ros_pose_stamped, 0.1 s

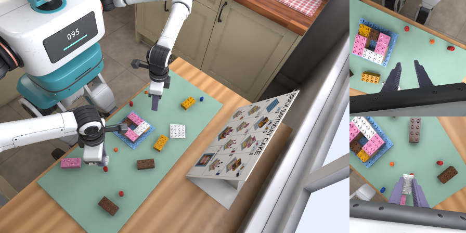R 417 -201 79, 0 0 -100, 62 -78 0, 24. L 414 108 71, 0 -1 -100, -47 88 0, 40. Base. Camera 723 -365 866, -22 50 -84, 82 56 12
right_pose: {position: {x: 0.4168, y: -0.2014, z: 0.0794}, orientation: {x: 0.945, y: 0.328, z: 0.001, w: 0.001}}
right_gripper: {position: 0.0245}
left_pose: {position: {x: 0.4142, y: 0.1084, z: 0.0708}, orientation: {x: 0.245, y: -0.970, z: 0.003, w: 0.002}}
left_gripper: {position: 0.0395}
base: {forward: 0.0000, left: 0.0000, turn_left: 0.000}

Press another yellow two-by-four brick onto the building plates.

right_pose: {position: {x: 0.4074, y: -0.1687, z: 0.0841}, orientation: {x: 0.918, y: 0.397, z: 0.000, w: 0.002}}
right_gripper: {position: 0.0000}
left_pose: {position: {x: 0.4250, y: 0.1361, z: 0.0710}, orientation: {x: 0.319, y: -0.948, z: 0.001, w: -0.001}}
left_gripper: {position: 0.0400}
base: {forward: -0.0001, left: 0.0000, turn_left: 0.000}
